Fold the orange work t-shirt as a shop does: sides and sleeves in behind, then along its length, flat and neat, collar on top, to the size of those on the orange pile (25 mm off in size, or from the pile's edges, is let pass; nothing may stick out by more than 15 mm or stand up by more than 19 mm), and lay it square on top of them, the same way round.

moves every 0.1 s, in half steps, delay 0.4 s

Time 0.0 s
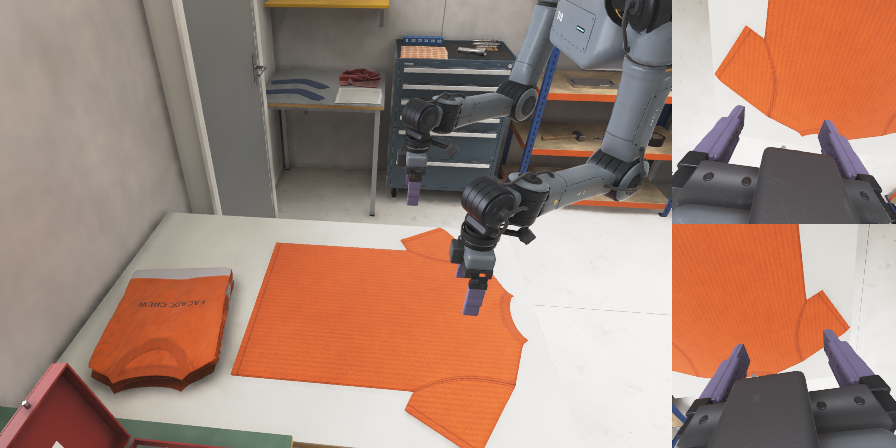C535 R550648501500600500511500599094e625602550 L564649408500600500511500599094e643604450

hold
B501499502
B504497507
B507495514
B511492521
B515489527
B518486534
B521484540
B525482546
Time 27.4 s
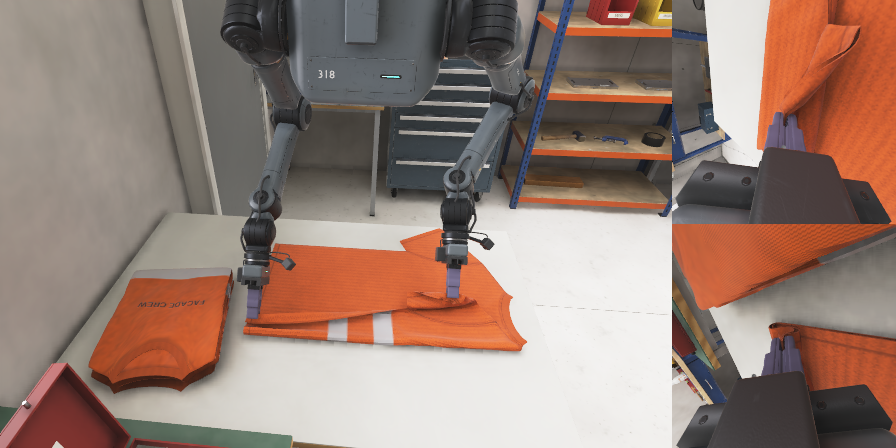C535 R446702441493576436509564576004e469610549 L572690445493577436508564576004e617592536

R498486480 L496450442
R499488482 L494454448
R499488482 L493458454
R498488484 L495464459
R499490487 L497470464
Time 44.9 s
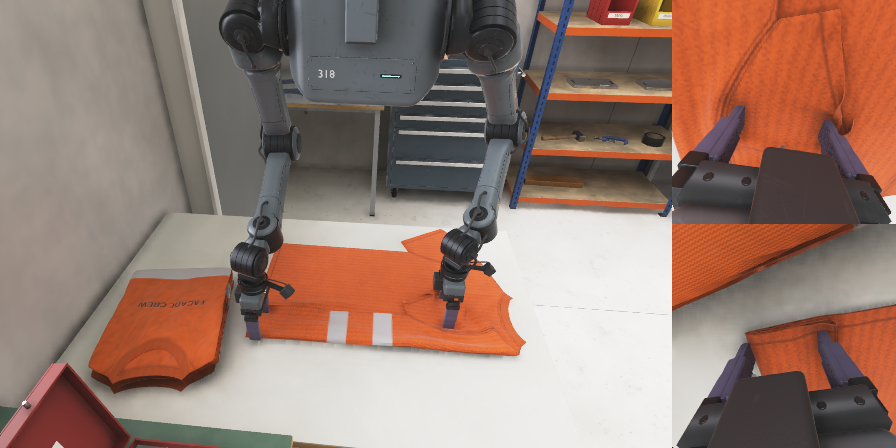C535 R449709442500600501511499599080e462622524 L571709451500600500511500599094e610609519

R505476515 L507476525
R507476520 L509476532
R508476518 L508476534
R506476518 L507476531e509474530
R506474518 L507476531
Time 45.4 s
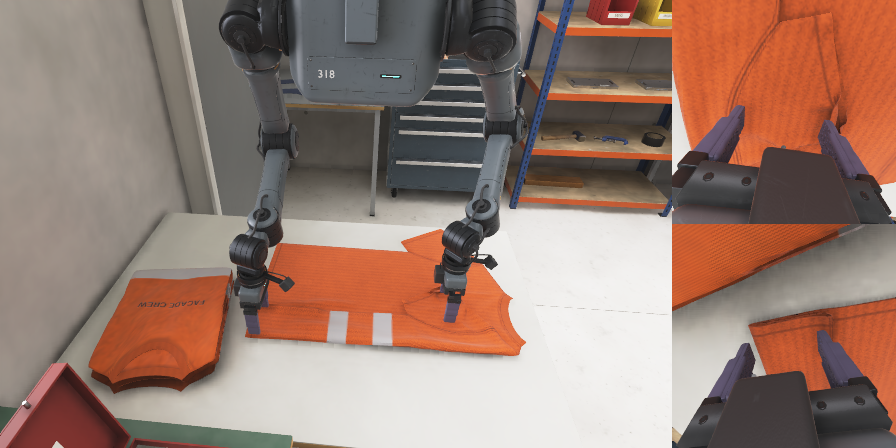C535 R450702443500600500511500599080e461621529 L572702453500600500511500599094e611606524

R506474518 L507476531
R507478516 L508476527
R504488510 L507486516
hold
hold
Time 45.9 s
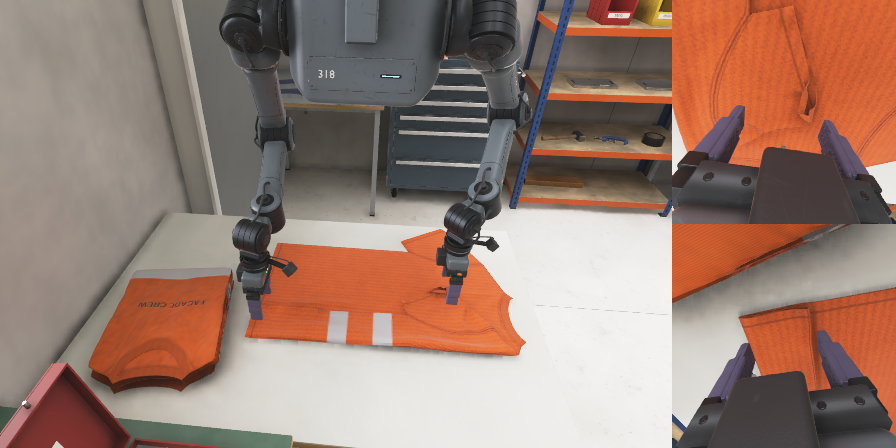C535 R451695448500600500511500599080e457618535 L574695462500600500511500599094e614599531

R499500497 L498500499
R500500500 L499500502
R501500509 L501500509
R503500519 L503500519
R503500529 L505500530
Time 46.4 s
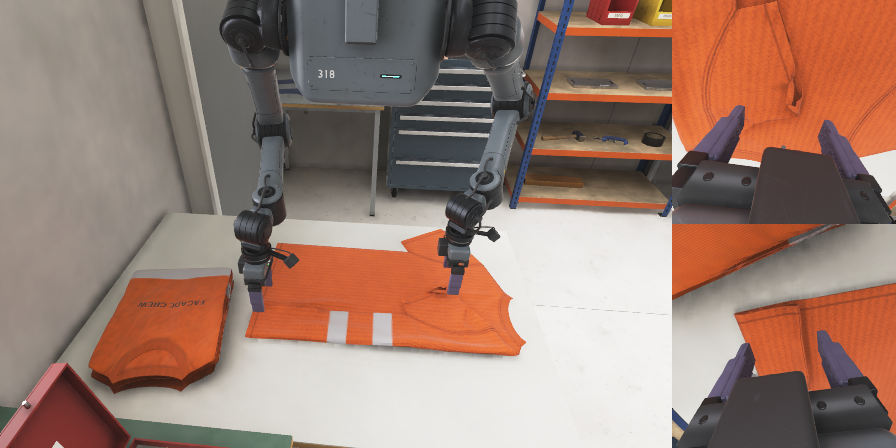C535 R452693450500600500511500599080e456618537 L575693465500600500511500599094e616596533

R503500534 L504502532
R503500529 L503502529
R502502520 L502500522
R502502512 L502500512
hold
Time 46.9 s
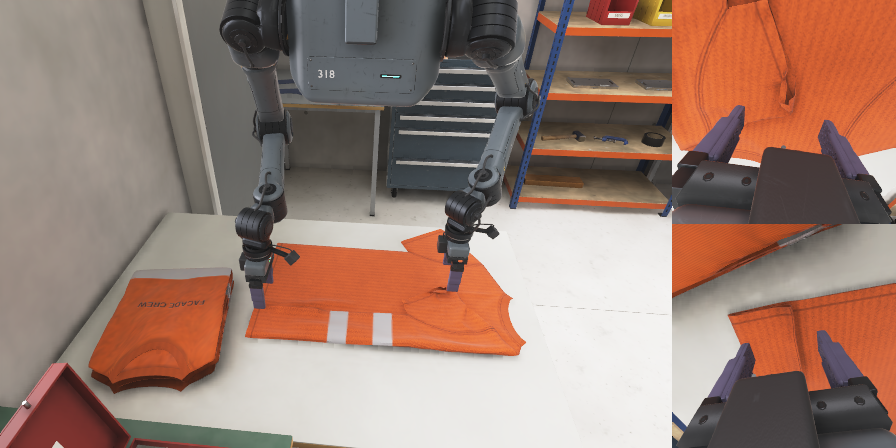C535 R453693454500600500511500599080e457615542 L575693470500600500511500599094e621592533

L500500500
hold
L501500498500500500494
L497504492502502501500
L493508486503506499483
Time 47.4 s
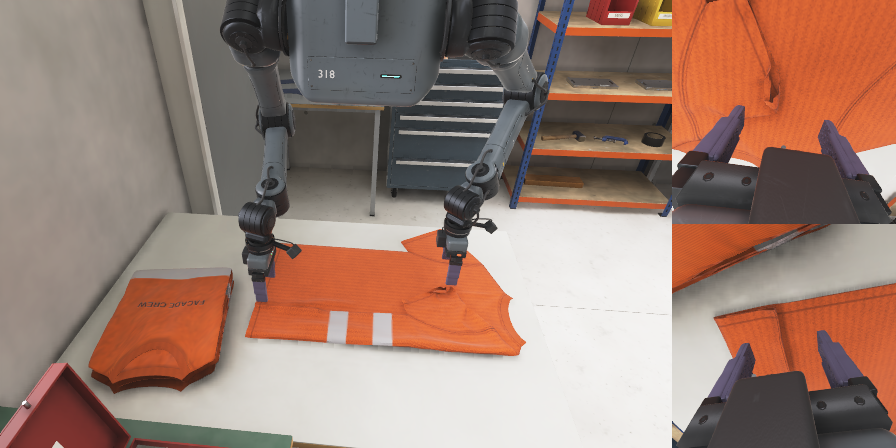C535 R453693458500600500511500599080e458614544 L576693474500600500511500599094e623589533

L489510480505510498500
L487514475507512499473
L484516470507512499500
L483518467510514498484
L482520465510516498500
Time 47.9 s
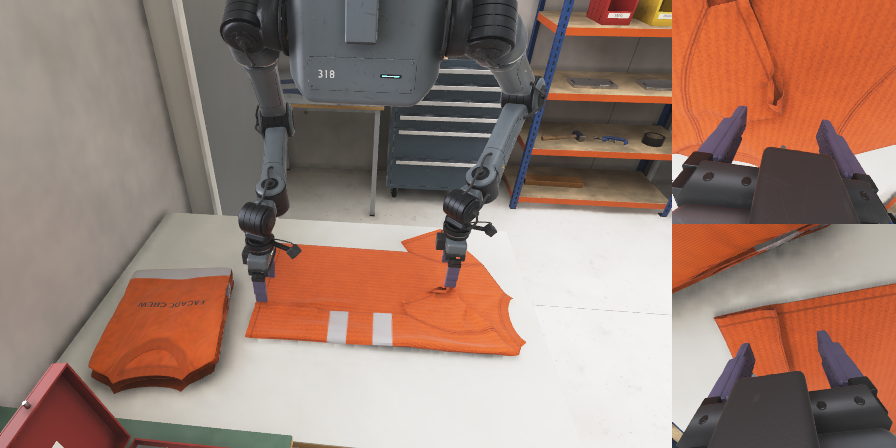C535 R453693458500600500511500599080e458614544 L574694471501600502516498599077e620594532

L482518465510516498488
L485516468510514498500
L485514472507512499494
L487512479505510498500
L493508484503506499500
